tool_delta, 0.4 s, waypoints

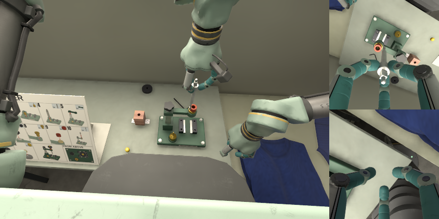R 241 547 188, -1 100 0, -7 0 -100, 34, tips 0 -25 147, 22 12 147, -21 12 147. L 87 335 308, 1 100 0, -61 1 -79, 16, tips 0 16 146, 15 -9 146, -13 -7 147. Base. Head 3 56. Camera 654, 0 83 56, 100 0 0

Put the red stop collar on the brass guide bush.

R500500500500500500501i500500500m500501500 L505476509499498501485t500486493i484511490m517509490
